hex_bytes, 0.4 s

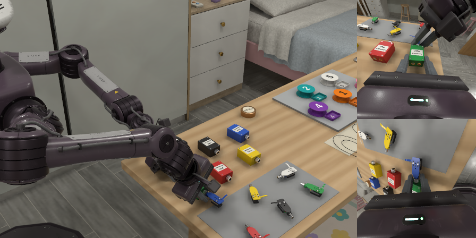R 76 783 865, 39 84 37, -51 53 -67, 19. L 30 779 915, 65 37 -66, -72 0 -70, 40. Camera 803, 0 54 84, 100 0 0

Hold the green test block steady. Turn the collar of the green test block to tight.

7FF80580082080C801E1D8008018017FF800800AEF
